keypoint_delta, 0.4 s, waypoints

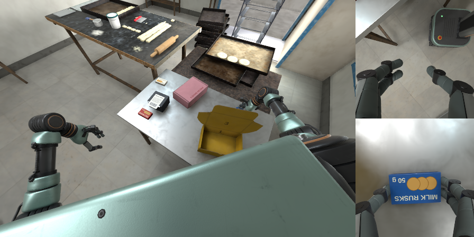R 444 716 465, -20 97 10, 45 0 89, 87, tips 0 -51 146, 12 53 147, -12 53 147. L -415 604 215, 22 97 6, 27 0 -96, 44, tips 0 31 146, 12 -30 147, -12 -30 147. Base. Camera 736, 0 86 51, 100 0 0

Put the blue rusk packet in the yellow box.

R500494500507500513493500487t500511500i500491500m500491500 L501500500500499495498499504t500500500i500500500m500500500 B500500500
